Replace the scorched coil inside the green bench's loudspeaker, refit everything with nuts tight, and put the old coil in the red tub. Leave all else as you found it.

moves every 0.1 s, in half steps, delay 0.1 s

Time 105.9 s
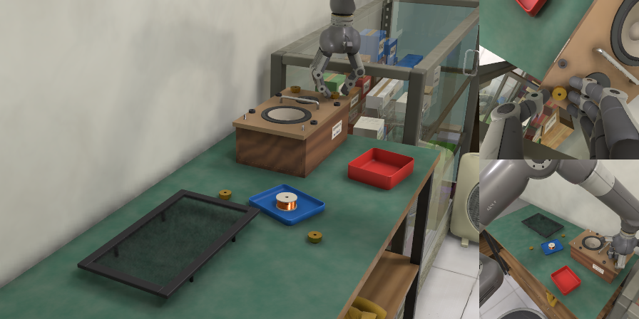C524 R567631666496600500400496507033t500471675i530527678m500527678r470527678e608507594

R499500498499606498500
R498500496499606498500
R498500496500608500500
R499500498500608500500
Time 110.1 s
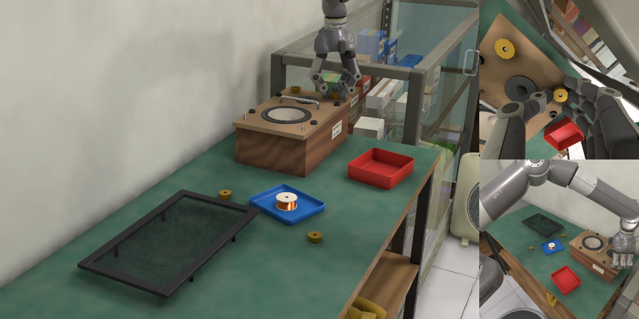C524 R566633666503600501596497529025t500478675i530517676m500526679r470517676e578522578

R503500501500394500500
R503500501500394500500
R503500501500394500500
R503500501498394501500
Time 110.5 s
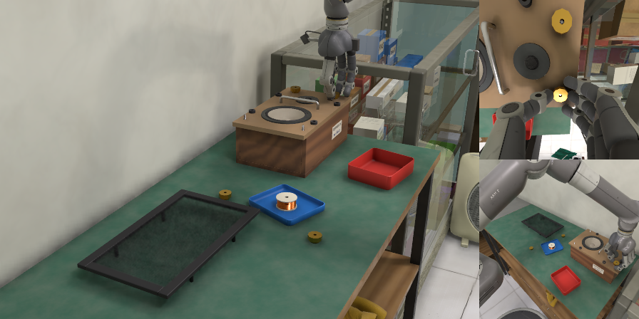C524 R566633666502600503545496589025t500477675i530517676m500526679r470517676e586515581

R503500501498394501500
R501500502500394500500
R501500502500394500500
R501500502498394501500
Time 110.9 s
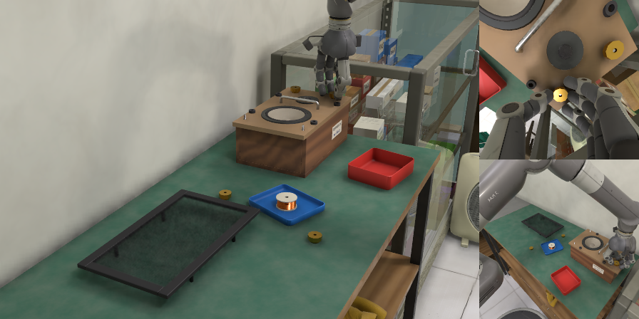C524 R567633666500600504466496594025t500478675i530517676m500526679r470517676e594509586

R499500503498394501500
R499500503498394501500e533498523
R499500503500394500500
R498502501500394500500
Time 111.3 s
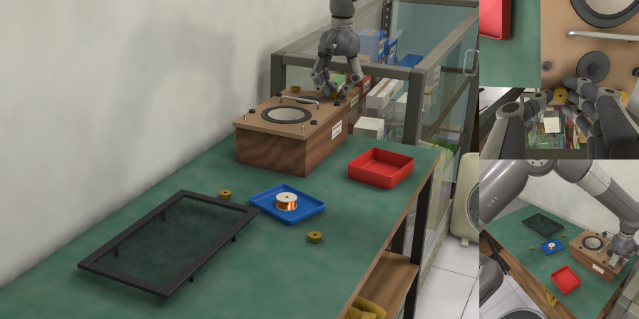C524 R567633666497600501408497540025t500478675i530517676m500526679r470517676e603508591

R498500501498394501500m500489497r500499500
R498500501498394501500
R497502499500394500500
R497500499500394500500
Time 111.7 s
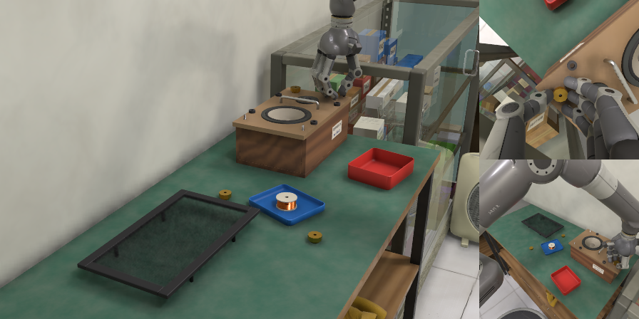C524 R567633667497600499408497461025t500478675i530517676m500526679r470516676e611508596

R497500499500402500500
R497502499500440500500
R499500498500480500500
hold
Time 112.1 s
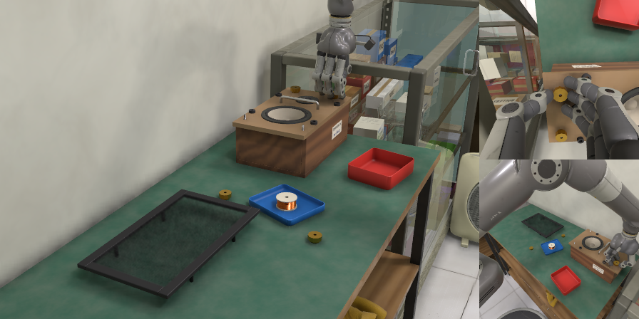C524 R567633667498600498444497417025t500477676i530517676m500526679r470516676e615510600

hold
Rt500507498m500492498
R499498498500502500500t500502499m500497499
R501492497500514500500t500499500i500501500m500501500r500501500
R501488497500534500500t500498500i500502500m500502500r500503500
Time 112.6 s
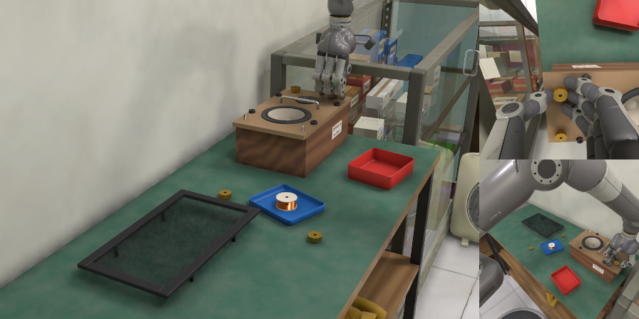C524 R567633667498600498444497417025t500477676i530517676m500526679r470516676e615510600

R501490497500566500500t500497500i500504500m500504500r500504500
R501496497500594500500t500496500i500505500m500505500r500505500
R502500499500608500500t500496500i500507501m500501500r500507501
R501500497500610500500i500506501m500498499r500506501
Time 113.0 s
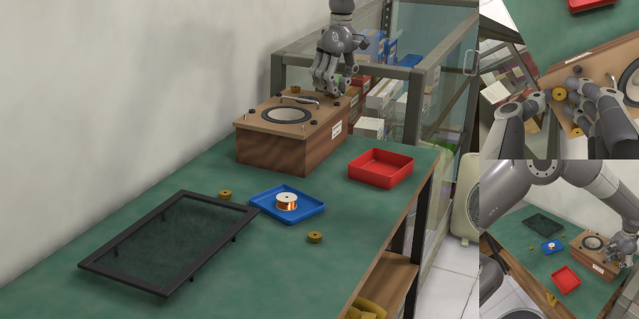C524 R567631666497600499412497452032t500474676i530520676m500529679r470519676e612508597

R499500498500610500500t500498500i500505501r500505501
R499500498500608500500i500503501r500503501
R499500498500608500500r500502501
R499498498500608500500
